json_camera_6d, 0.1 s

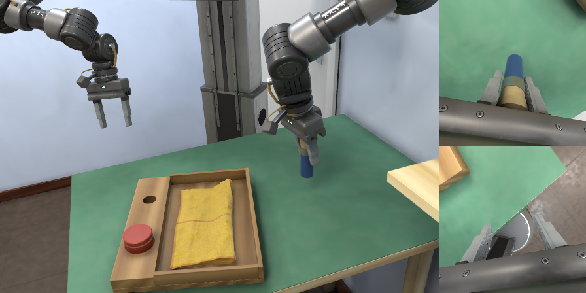R -296 -67 1127, 13 95 29, -96 5 27, 70. L 206 20 918, 30 78 54, -38 -42 82, 35. Camera 601, -9 -87 -49
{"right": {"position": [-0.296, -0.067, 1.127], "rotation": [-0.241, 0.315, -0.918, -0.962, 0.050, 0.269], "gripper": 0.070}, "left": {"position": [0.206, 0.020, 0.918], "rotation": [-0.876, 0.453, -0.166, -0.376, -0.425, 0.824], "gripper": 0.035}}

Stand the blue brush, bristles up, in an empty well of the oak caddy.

{"right": {"position": [-0.296, -0.067, 1.127], "rotation": [-0.242, 0.314, -0.918, -0.961, 0.050, 0.270], "gripper": 0.070}, "left": {"position": [0.152, 0.026, 0.918], "rotation": [-0.872, 0.457, -0.175, -0.386, -0.422, 0.821], "gripper": 0.025}}
